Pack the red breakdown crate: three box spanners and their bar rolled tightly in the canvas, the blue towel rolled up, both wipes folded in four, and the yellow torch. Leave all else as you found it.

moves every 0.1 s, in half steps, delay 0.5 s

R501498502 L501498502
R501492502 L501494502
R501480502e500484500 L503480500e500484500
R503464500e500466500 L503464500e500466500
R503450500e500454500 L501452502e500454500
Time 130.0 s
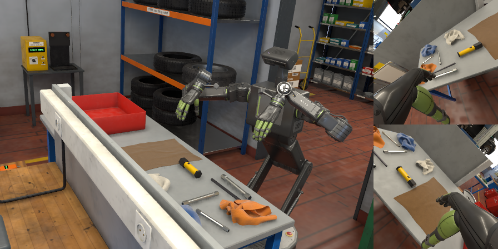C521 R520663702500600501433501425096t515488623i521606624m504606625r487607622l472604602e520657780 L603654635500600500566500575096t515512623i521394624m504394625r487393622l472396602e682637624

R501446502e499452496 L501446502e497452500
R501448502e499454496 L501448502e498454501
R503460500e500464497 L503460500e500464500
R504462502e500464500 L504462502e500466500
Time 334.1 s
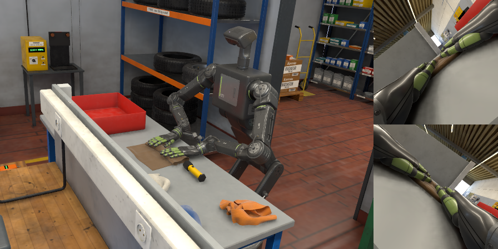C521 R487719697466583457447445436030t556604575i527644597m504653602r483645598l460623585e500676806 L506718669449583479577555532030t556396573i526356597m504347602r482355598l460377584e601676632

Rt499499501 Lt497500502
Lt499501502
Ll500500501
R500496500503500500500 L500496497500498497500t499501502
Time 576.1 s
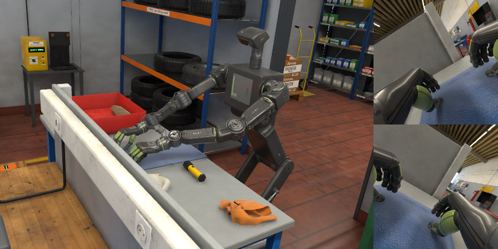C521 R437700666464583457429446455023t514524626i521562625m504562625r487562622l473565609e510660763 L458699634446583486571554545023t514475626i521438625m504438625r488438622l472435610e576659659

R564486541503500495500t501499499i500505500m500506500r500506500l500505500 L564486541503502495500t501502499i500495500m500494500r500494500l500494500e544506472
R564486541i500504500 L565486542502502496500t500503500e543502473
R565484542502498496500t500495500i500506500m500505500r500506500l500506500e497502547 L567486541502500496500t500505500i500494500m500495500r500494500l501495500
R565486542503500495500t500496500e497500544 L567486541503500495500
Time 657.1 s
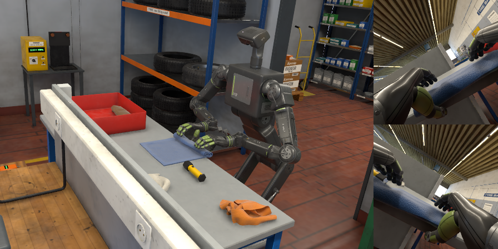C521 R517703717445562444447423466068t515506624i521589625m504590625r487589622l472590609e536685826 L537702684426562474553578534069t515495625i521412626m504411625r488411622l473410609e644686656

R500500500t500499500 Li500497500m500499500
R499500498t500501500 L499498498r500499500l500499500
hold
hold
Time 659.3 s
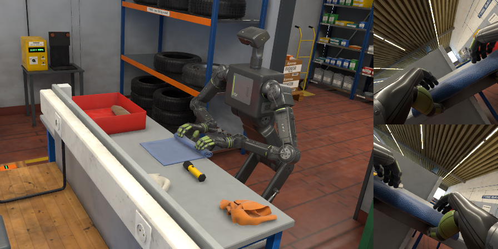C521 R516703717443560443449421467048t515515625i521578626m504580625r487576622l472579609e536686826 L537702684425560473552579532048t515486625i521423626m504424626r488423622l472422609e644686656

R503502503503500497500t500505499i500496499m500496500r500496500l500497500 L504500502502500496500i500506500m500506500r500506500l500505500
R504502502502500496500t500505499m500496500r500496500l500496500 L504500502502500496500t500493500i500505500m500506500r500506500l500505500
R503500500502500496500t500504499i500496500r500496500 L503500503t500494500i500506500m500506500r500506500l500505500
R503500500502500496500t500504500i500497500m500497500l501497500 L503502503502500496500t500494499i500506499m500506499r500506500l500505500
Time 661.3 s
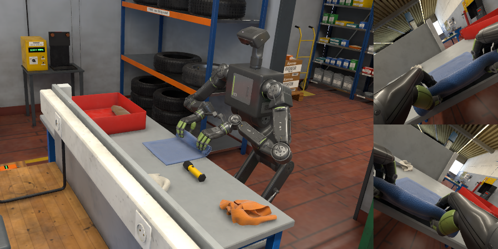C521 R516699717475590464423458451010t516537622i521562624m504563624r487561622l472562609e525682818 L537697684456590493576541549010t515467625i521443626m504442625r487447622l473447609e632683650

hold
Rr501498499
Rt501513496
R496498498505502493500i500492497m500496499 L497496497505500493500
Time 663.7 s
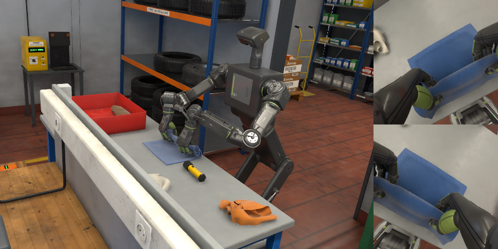C521 R501699707555583514429554455008t515534625i521558625m504557625r487554622l472554609e509669782 L521698674536583544571446545009t515467625i520443626m504443625r487448622l473447609e592670651

R500496500495500507500t500507498i500497499m500500499r500502500l500504500 L500496500495500507500t500499499i500497499m500497500l500493500
R499496498496500508500t500500499i500503500m500505500r500507499l500509500 L499496498495500507500t499502499i500495499m500494500r501492499l500494500
R499496498495500509500t499498500i500504500m500506500r500510500 L499496498496500508500i500496499m500495500r500494499l500493500
R499496498493500511500t499494500i500506499m500508500r500509499l500510500 L500496500495500509500t499504499i500494500m500493500r500493500l500493500
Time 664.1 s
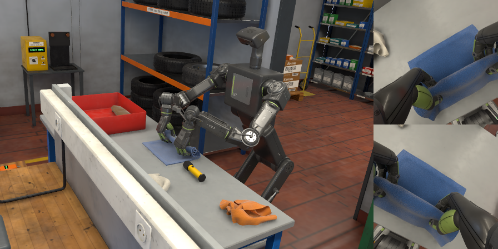C521 R498700706553584513428553454008t516534625i521558626m504557625r488553622l472553609e508668781 L518699672535583543571447546009t515467625i520443626m504443625r487448622l473447609e591669652

R498496501492502512500i500505499m500506500r500508500l500507500 L500496500492498512500i500495500m500496500l500494500e514500491
R500496500490500513500t499493500i500507499m500505500r500506500l500508500 L500496500490500516500t500505500i500495500m500496500r500495500l500494500
R500496500488500517500t500496500i500504500 L500494500490500519500t500503500i500498500m500499500
R500496500486500521500t500496500i500504501m500503500r500504500l500505500 L500496500488500520500t500504500i500498500m500497500r500495500l500495500
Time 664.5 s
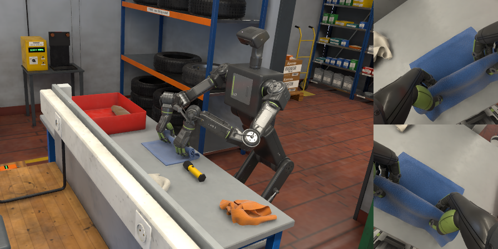C521 R497699705549587511426548453011t516533625i521560626m504559625r487556622l472557609e509668782 L517698671530587539574452547015t515469625i521439625m504439625r487441622l473440609e592669651

R500494500485500523500 L499496498485500523500r500497500
R500496500486500524500t500497500i500503500m500504500r500504500l500504500 L499496498485500525500t500504500i500496500m500496500r500496500l500495500
R499496498485500525500r500503500 L500496500485500525500i500497500r500497500l500497500
R500496500487500519500 L500496500488500520500
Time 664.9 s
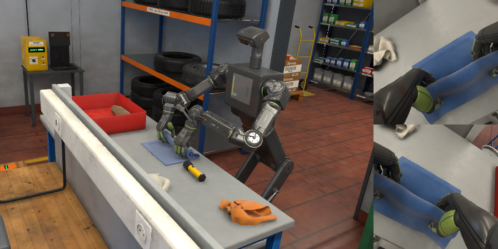C521 R496699704541591505422538450024t515527625i521567625m504567625r487566622l472568609e509669786 L516698671522591534578462550026t515473624i521432625m504433625r487434622l473432609e595670649

hold
R500498500498500501500
L501500502
hold
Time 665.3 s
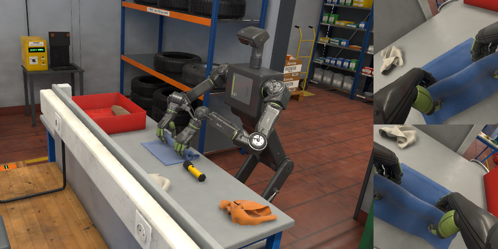C521 R495699704525597495417519447032t515523625i521571626m504570625r487571622l472573609e510672791 L515698670506597524583482553032t514477624i521430625m504430625r487429622l473427609e601672648

hold
R504498502
R505496503 L504496502
L504496502
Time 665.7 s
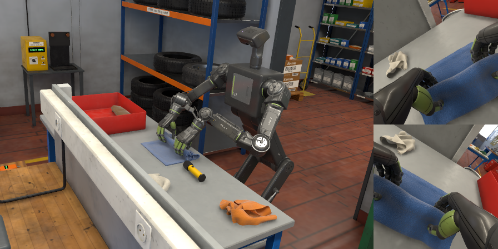C521 R495699703516598490416508446035t515522625i521572625m504572625r487573622l472574609e512673794 L514697670497598519584492554036t514479624i521428625m504428625r487427622l473425609e604674648

R503498500
hold
L501498502
R501498502498500504500t500497500i500502500m500502500r500502500l500503500 L501498502498500501500t501502500i500498500m500497500r500498500l500497500
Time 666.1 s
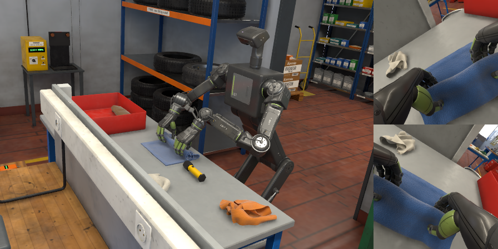C521 R495699703516598490416508446036t515522625i521572625m504572625r487573622l472574609e512673794 L514698670497598519584492554036t514479624i521428625m504428625r487427622l473425609e604674648

R501496502493500513500 L505496503492500512500
R503494503485500523500t500495500i500504500m500504500r500505500l500505500 L509494505486500524500t500504500i500496500m500496500r500496500l500496500
R507492505481500528500 L509494505483500530500m500497500
R507494505480502529500t500496500i500504500m500504500r500504500l500504500 L509494505481500528500t500505500i500496500m500496500r500495500l500496500
R505496503481500528500i500503500m500503500 L509496505481498528500i500497500
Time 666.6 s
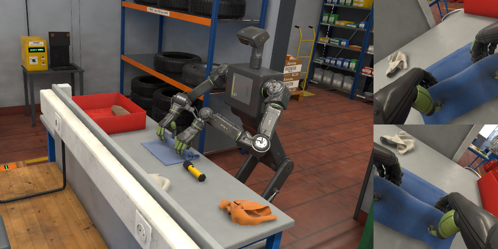C521 R495698703516598490416508446036t515522625i521572625m504572625r487573622l472574609e512673794 L514697670497598519584492554036t514479624i521428625m504428625r487427622l473425609e604674648

R504498502483500527500t500496500i500504500m500504500r500503500l500503500e516514529 L507500505483498527500t500504500i500496500m500497500r500496500l500496500
R505500503485500525500 L507500505485500525500m500498500
R508504506486500524500t501495500i500503500m500503500r500504500l500503500 L509502505486500524500t500503500i500497500m500497500r500497500l500497500
R509504505485500523500i500502500 L509504505486500524500e535512508
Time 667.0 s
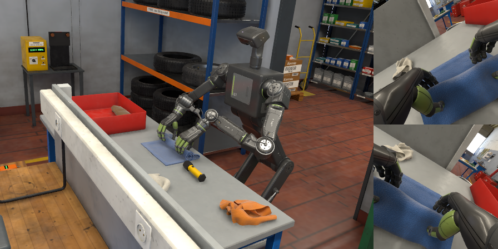C521 R495697703499598479416487447044t515517625i521576625m504576626r487577622l472580609e514676799 L515697670480598508584512553044t515482624i521424625m504423625r487423622l473421609e610677648

R509506505486500521500t500498500i500499500m500499500r500499500l501499500 L508504506486500521500t500499500i500501500m500501500r500501500l500502500
R505504503490500513500 L505502503490500513500
R501504502t500503500i500495500m500495500r500495500l500496500 Lt500496500i500505500m500505500r500505500l500504500
Rt500505500i500498500m500499500r500494500l500494500 Lt500495500i500502500m500501500r500506500l500505500
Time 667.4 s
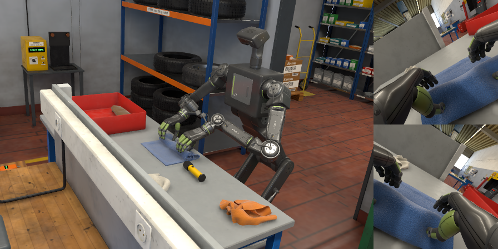C521 R495697704480592467421465450051t515514625i521580625m504580626r487580622l472583609e518679806 L516696671462592496579535551052t515486624i521420625m504420625r487419622l473417609e618681650

Rt500504500i500496500m500495500l500496500 Li500504500m500505500r500504500l500503500
Rt500499500i500499500m500499500r500494500l500494500 L503500500t500500501i500501500m500501500r500506500l500506500
R501502502t500503500i500497500m500497500l500495500 Lt500495500i500504500m500503500
R501502502500502503500i500496500m500495500l500497500 L501498502500500503500t501489498i500506499m500503499r500505500l500505500
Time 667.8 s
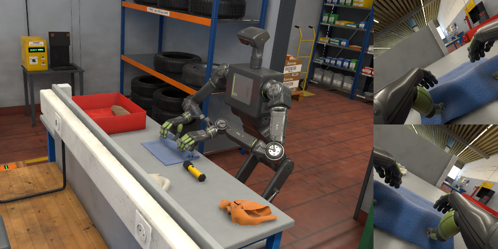C521 R496697704469586459427451453051t515514624i521580625m504580626r487580622l473582609e523682810 L517697671450586489574549547051t515486624i521420625m504420625r487419622l473418609e624684652

Rt499504500i500495500r500496500l500496500 L501498502t501485497i500508499m500505499
R500502500500500500500t499503500i500495500m500494500r500497500 Lt501487498i500508499m500505499r500503500l500503500
Rt499503500i500495500m500494500r500495500l500495500 Lm500505500r500504500l500504500
Rt500503500i500495500 Lt500494499i500505499m500505499r500504500l500505500
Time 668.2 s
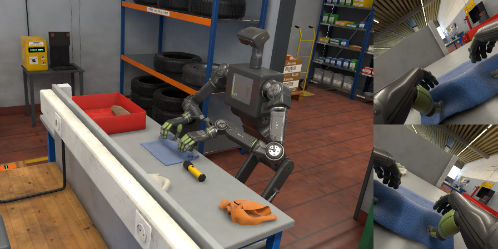C521 R496698704469586459426451453043t515518624i521576625m504576626r487574622l473576609e523683811 L517697671451586489574548547044t515483624i521424625m504424625r487426622l473424609e624684652

Rt500503500i500495500m500494500r500495500l500495500 L501500502t500495499i500505500m500505500r500505500l500505500
R501500502498500501500t500503500i500495500 Lt500495499i500505500m500504500r500504500l500504500
R501498502500500500500t500503500 Lt500495499m500503500r500504500l500503500
R500494500508500488500t499500500 L502494499507500489500t500494499i500505499m500504499r500504500l500503500
